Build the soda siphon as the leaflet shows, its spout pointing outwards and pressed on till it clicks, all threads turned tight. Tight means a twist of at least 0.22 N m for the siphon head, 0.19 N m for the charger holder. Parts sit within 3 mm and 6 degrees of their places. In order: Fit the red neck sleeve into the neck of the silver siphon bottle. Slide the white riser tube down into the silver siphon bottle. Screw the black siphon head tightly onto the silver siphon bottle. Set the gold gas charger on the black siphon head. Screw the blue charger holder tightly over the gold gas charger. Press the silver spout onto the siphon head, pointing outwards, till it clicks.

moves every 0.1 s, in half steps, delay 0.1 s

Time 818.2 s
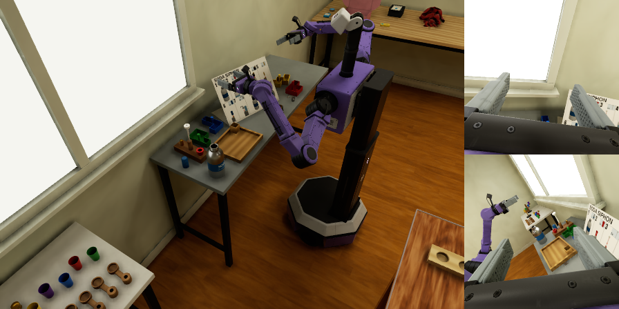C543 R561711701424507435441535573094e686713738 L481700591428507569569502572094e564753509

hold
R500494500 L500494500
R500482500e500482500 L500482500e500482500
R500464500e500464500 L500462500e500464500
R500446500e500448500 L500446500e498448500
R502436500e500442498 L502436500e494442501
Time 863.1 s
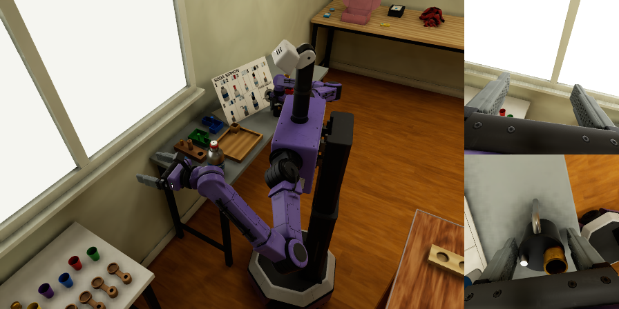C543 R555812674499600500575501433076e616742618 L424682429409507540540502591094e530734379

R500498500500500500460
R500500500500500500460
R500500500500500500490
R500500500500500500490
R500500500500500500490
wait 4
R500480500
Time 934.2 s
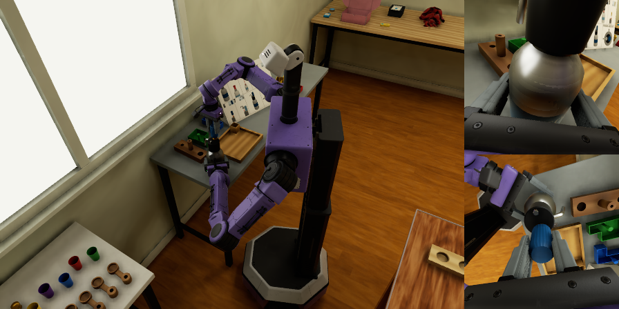C543 R465749554500600500420500561033e504707626 L463792553486526596599500514088e478763418

R500498500
hold
R500500500
R500506500
R500512500e496516501
Re496516501
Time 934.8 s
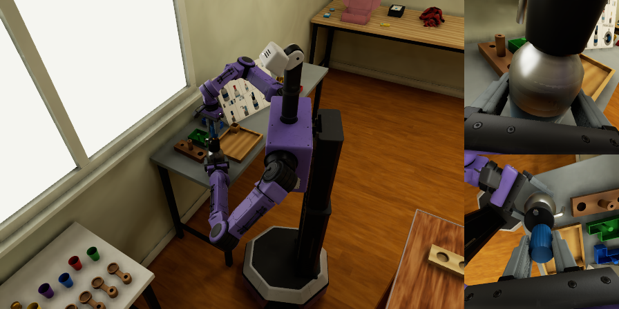C543 R465749554500600500420500561033e504708627 L463792553486526596599500514088e478763418

hold
hold
hold
R498504500500542498500
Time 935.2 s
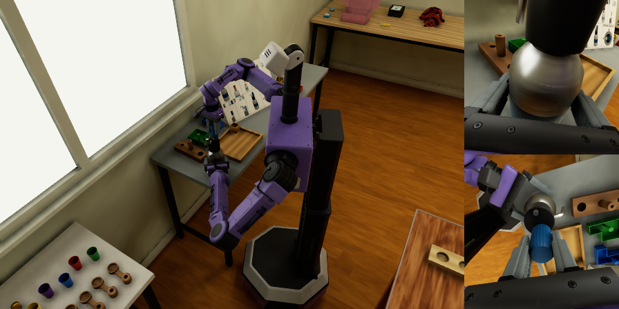C543 R465749554500600500420500560033e503709627 L463792553486526596599500514088e479763418

R500504500500586498500
R500504500500618498500
R500504498500628500500e512464498
R500504498498630498500
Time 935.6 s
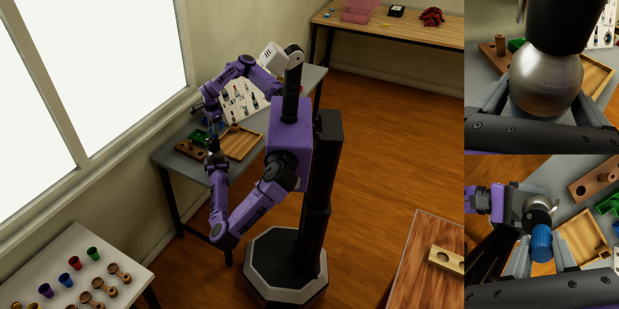C543 R465749554500600500458500591033e505705627 L463792553486526596599500514088e478763418

R500504498498630500500
R500504498498630500500
R500504498498632500500e513464494
R498504498498632500500
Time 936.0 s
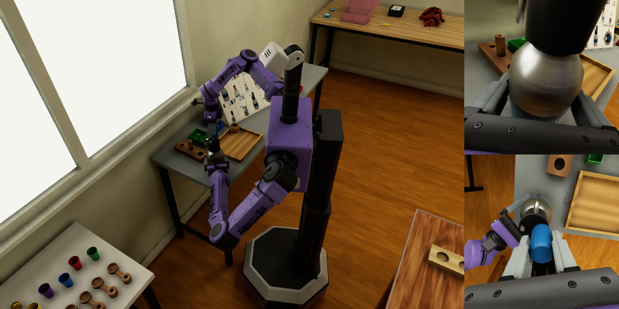C543 R465750554500600500542500591033e508696626 L463792553486526596599500514088e478763418

R498504498498632500500
R498504498498630500500e513464488
R497504496498630500500
R497504496498632500500e515464488
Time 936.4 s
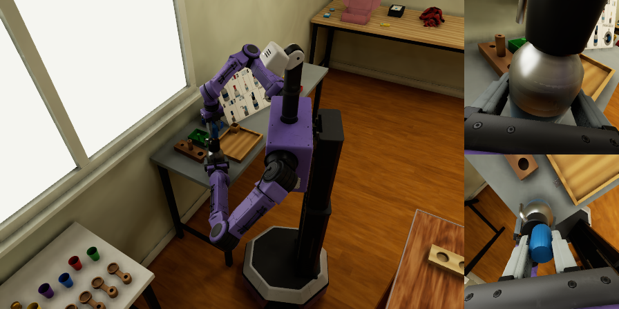C543 R465750554500600500590500544033e510691625 L463792553486526596599500514088e478763418

R498506498498632500500
R498506498498632500500
R498506498498632500500e518458482
R498506498500632500500
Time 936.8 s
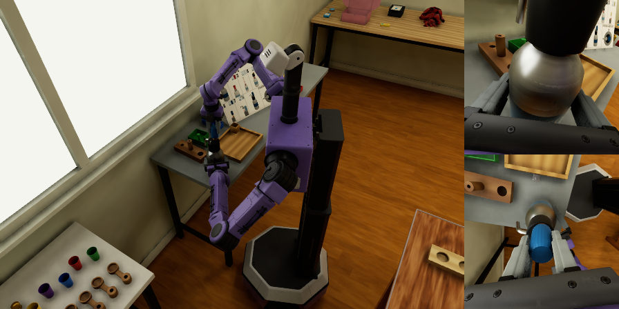C543 R465750554500600500595500468033e512684622 L463792553486526596599500514088e478763418

R498506498500630500500e517458476
R498506498500630500500
R498506498500632500500e520456469
R498506498500632500500
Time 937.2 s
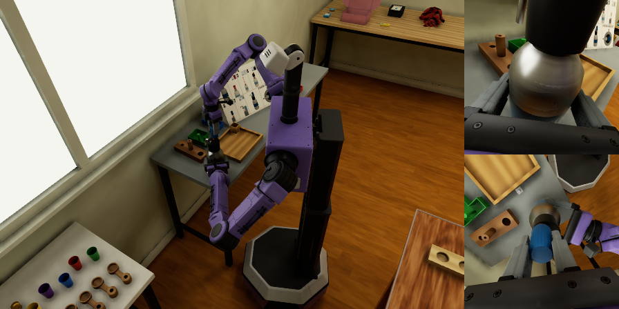C543 R465750554500600500546500411033e516676618 L463792553486526596599500514088e478763418

R498506498500632500500e521452459
R498506498500632500500
R498506500500632500500e523450448
R498506500500630500500
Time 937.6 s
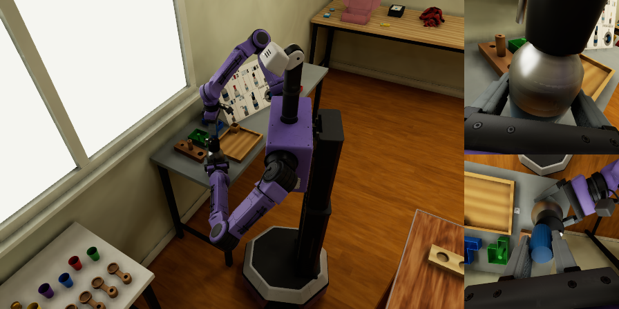C543 R465750554500600501470501405033e520667611 L463792553486526596599500514088e478763418

R498506500500630500500e524454438
R498504500500632500500e522460439
R496504499500626500500e516472453
R496504501500588500500
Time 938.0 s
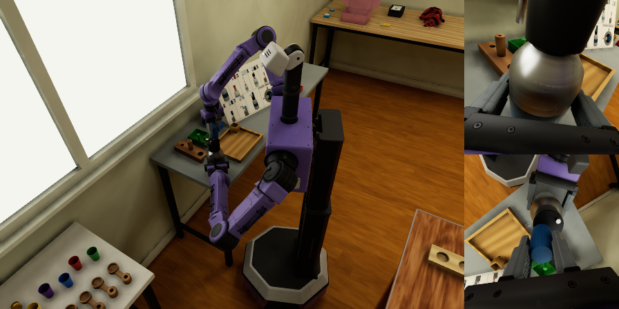C543 R465750554500600500412500453033e524659601 L463792553486526596599500514088e478763418

R498504500500546500500
R498504500
hold
hold
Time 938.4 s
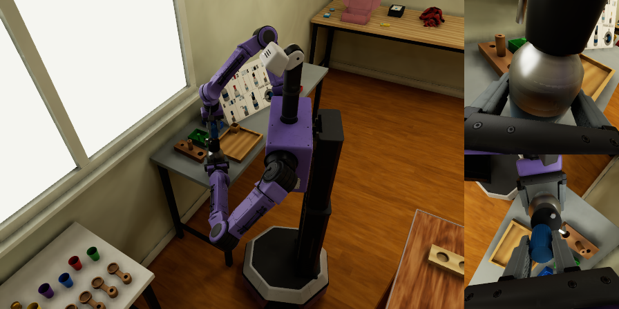C543 R465750554500600501402500480033e526657597 L463792553486526596599500514088e478763418

R498504500500502500514
hold
hold
hold
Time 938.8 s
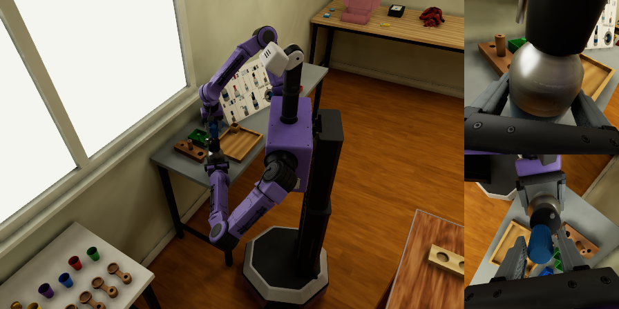C543 R465750554500600501402501481047e526657597 L463792553486526596599500514088e478763418

R500500500500494500500
R500500500500458500500e490516530
R500500500500416500500
R500500500500386500500
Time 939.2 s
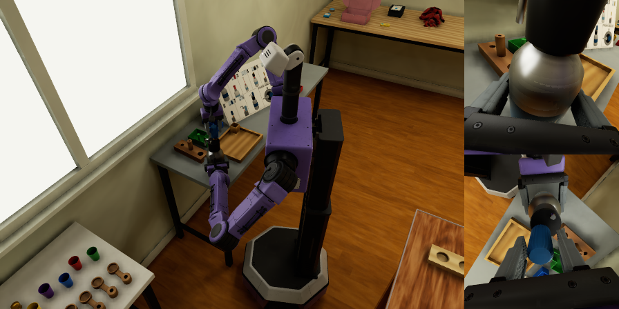C543 R465750554500600501405501468047e525658598 L463792553486526596599500514088e478763418

R500500500500374500500e474548564
R502500500500372500500
R502500500500372500500
R500500502500372500500e475552552
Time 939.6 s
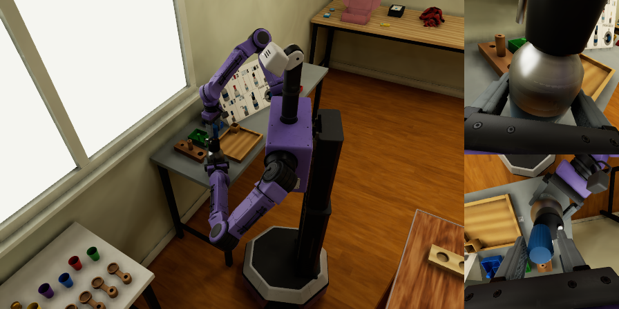C543 R465750554500600501461501408047e520667610 L463792553486526596599500514088e478763418

R500500500500372500500
R500500500500372500500
R500502500500372500500e478550535
R500502500500372500500
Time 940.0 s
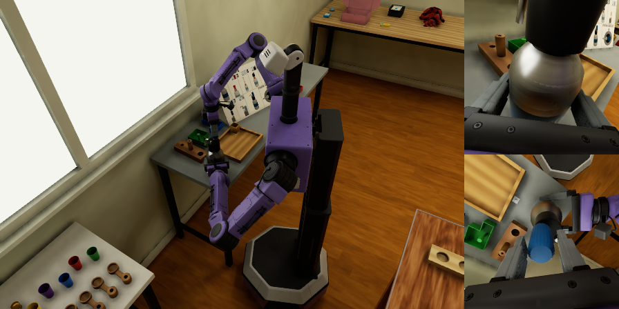C543 R465750554499600500527501404047e517674616 L463792553486526596599500514088e478763418

R500500500500374500500e480552531
R500500500500372500500
R502500500500372500500
R500500500500372500500e482544518
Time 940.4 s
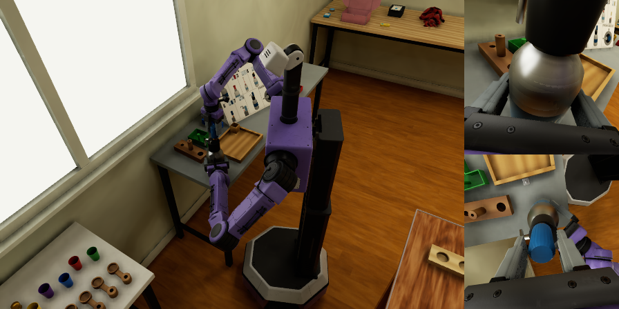C543 R465750554500600500587500450047e513683621 L463792553486526596599500514088e478763418

R502500500500372500500
R500500500500372500500
R500500500500372500500e483544512
R500500500500372500500
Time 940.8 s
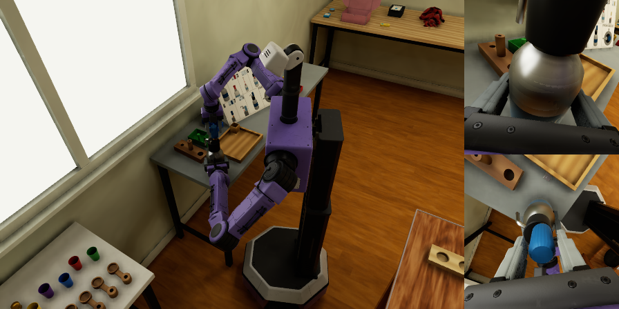C543 R465750554500600500594500534047e510691625 L463792553486526596599500514088e478763418

R500500502500372500500
R500500500500372500500e485540508
R500500500500372500500
R500502500500372500500
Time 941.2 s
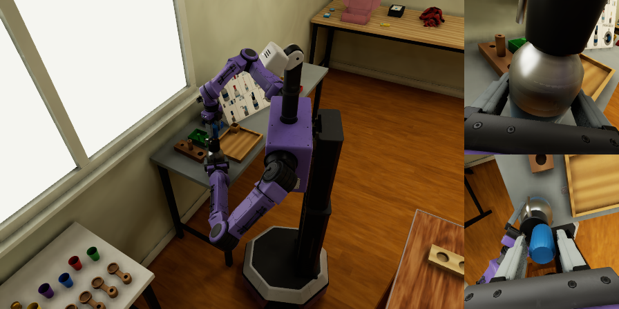C543 R465750554500600500552500585047e508697626 L463792553486526596599500514088e478763418

R500500500500372500500e489538508
R500500500498372500500
R502500500498380500500
R500500500500414500500e492528503
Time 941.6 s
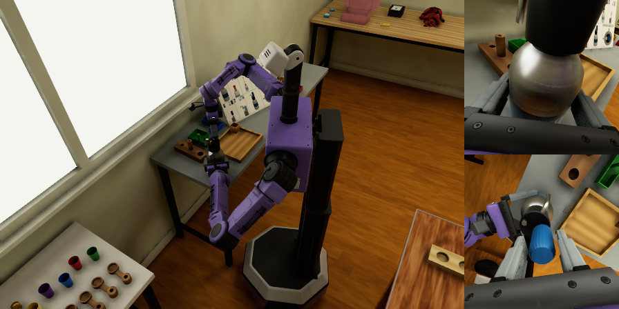C543 R465750554501600500478500598047e505703627 L463792553486526596599500514088e478763418

hold
R500500500
R500500500500498500479
hold
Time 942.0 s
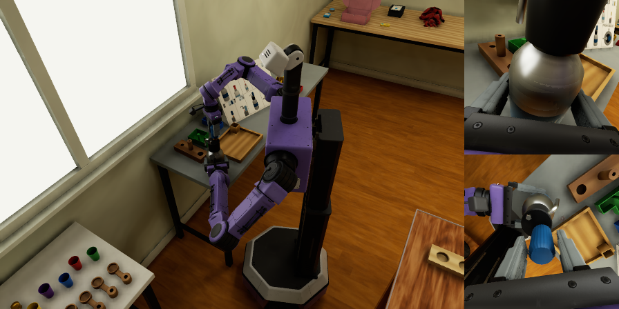C543 R465750554500600500451500587047e504707627 L463792553486526596599500514088e478763418

hold
hold
R502500500500508500500
R502500500500544500492
R500502500500584500500e508478501
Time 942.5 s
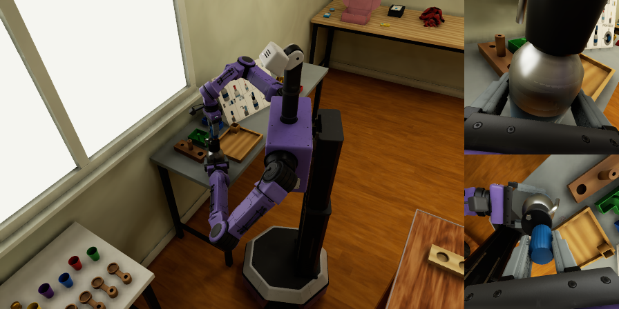C543 R465750554501600500452500588033e504707627 L463792553486526596599500514088e478763418

R500502500500614500500
R500502500500624500500
R502502500500628500500e514464498
R502502500500628500500
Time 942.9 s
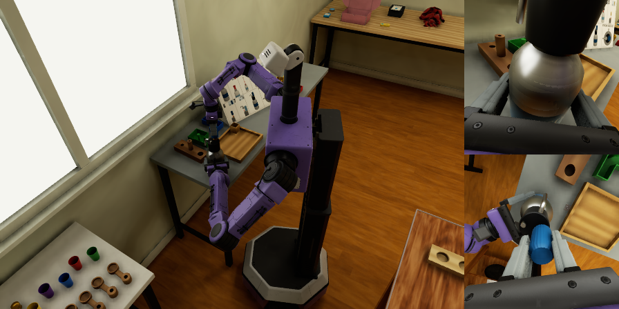C543 R465750554500600500518500598033e507700626 L463792553486526596599500514088e478763418

R500502500500628500500
R500502498500628500500e513462492
R500502498500628500500
R500502498500630500500e513464490
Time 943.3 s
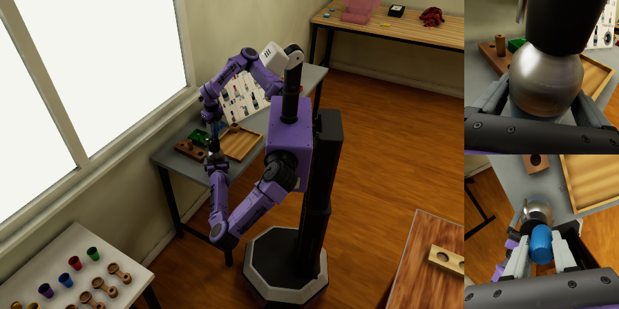C543 R465750554500600500575500566033e508695626 L463792553486526596599500514088e478763418

R500502498500628500500
R500502498500628500500
R500502498500628500500e514460484
R500502498500630500500
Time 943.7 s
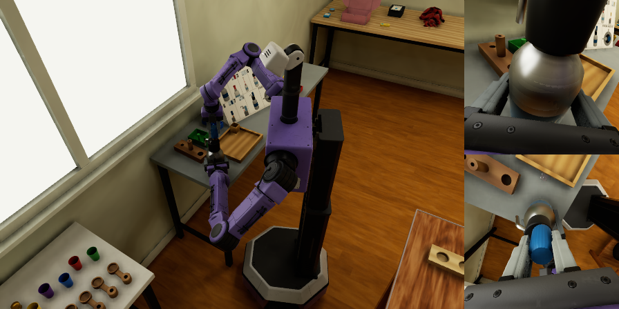C543 R465750554500600500600500495033e511688624 L463792553486525596599500514088e479763418

R500502498500628500500
R500502500498628500500e517458478
R500502500498628500500
R498502500498630500500e519456473
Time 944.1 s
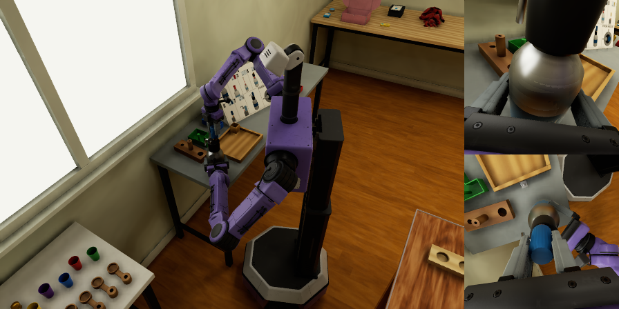C543 R465751554500600501568501426033e514680620 L463792553486525596599500514088e479763418

R498502498500628500500
R498502498500628500500e519454463
R498502498500628500500
R498502500500630500500e523454457
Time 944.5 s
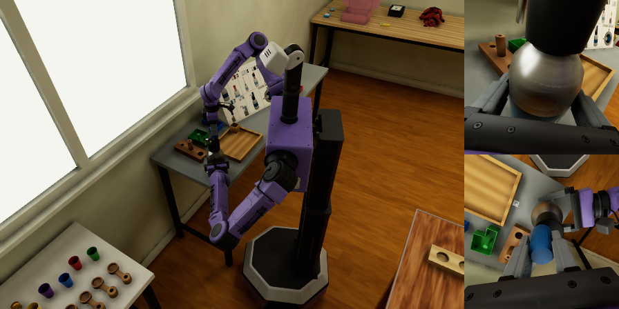C543 R465751554500600501497501400033e517672614 L463792553486526596599500514088e479763418

R498502500500628500500
R498502500500628500500
R498502500500628500500e526454440
R498502500500622500500
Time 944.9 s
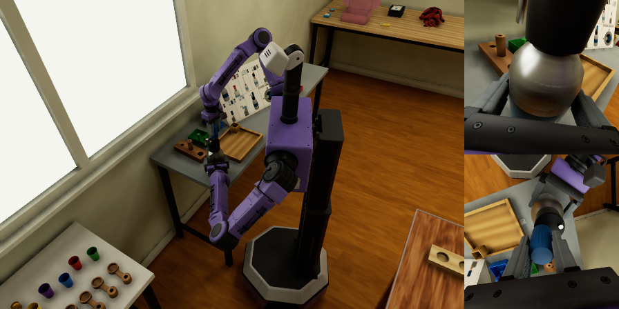C543 R465751554500600501428501430033e522663606 L463792553486526596599500515088e478763418

R498500500500586500500
hold
R498500500500514500500
hold
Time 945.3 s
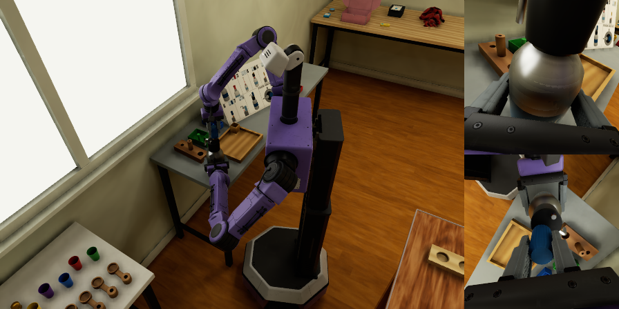C543 R465751554501600500402501480033e525658597 L463792553486526596599500514088e478763418

hold
R500500500500500502514
hold
hold
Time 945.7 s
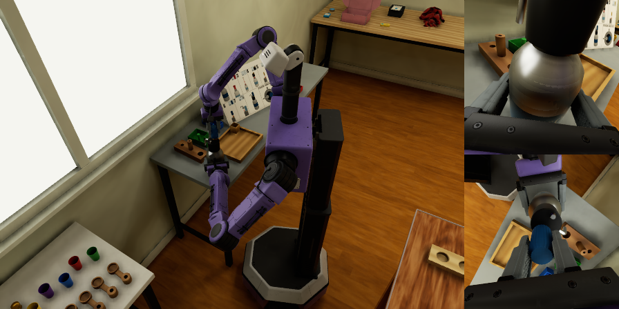C543 R465751554500600500402500481046e525658597 L463792553486526596599500514088e478763418

hold
R502500500500492500500
R502500500500456500500e488516528
R500502500500416500500
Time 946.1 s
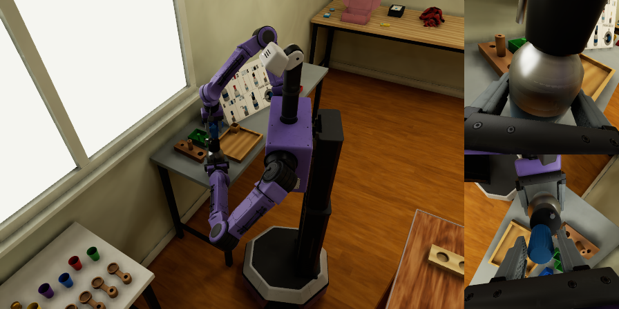C543 R465751554500600500402500480047e526658597 L463792553486526596599500514088e478763418

R500502500500388500500e472544562
R500500502500376500500
R500500500500372500500e472552560
R500500500500372500500
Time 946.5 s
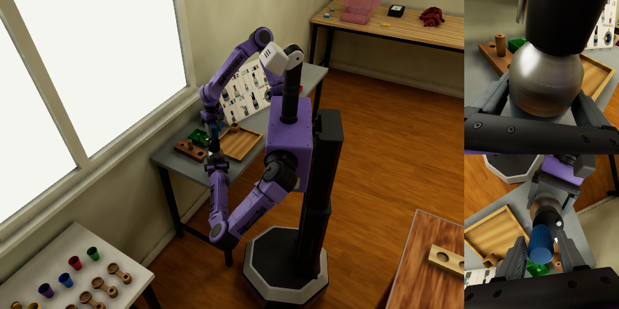C543 R465751554500600500429500430047e522664606 L463792553486526596599500514088e478763418

R500500500500372500500e474552548
R500500500500372500500
R500500500500372500500e477552539
R500500500500372500500
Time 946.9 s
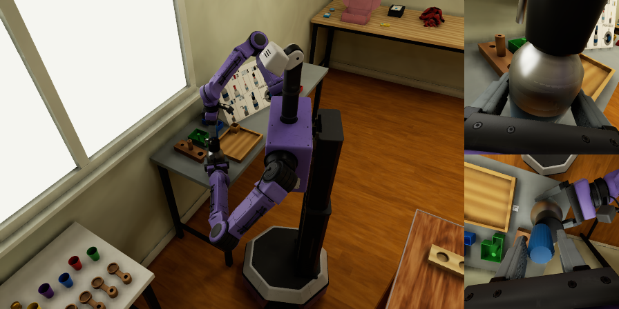C543 R465751554500600500499500400047e517672615 L463792553486526596599500514088e478763418

R500500500500372500500e480550531
R500500500500372500500
R500500500500372500500e481548525
R500500500500372500500
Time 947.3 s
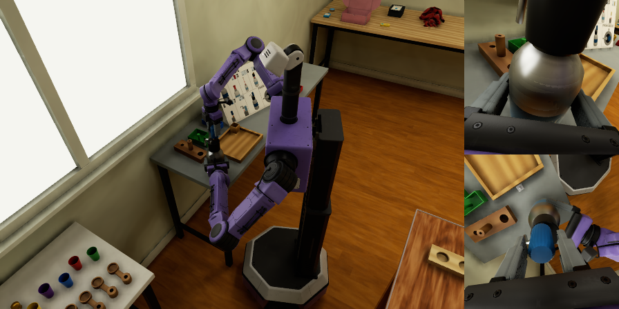C543 R465751554500600500569500427047e514681620 L463792553486526596599500514088e478763418

R500500500500372502500
R500500500500372500500e484544518
R502500500500372500500
R500500502500372500500
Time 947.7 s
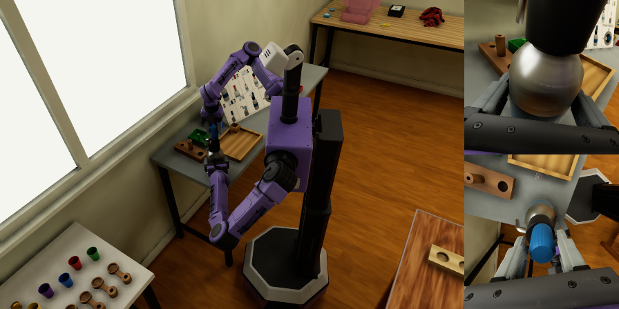C543 R465751554500600500600500496047e511688624 L463792553486526596599500514088e478763418

R500500500500372500500e485542512
R500500500500372500500
R500500500500372500500
R500500500498372500500e487540508
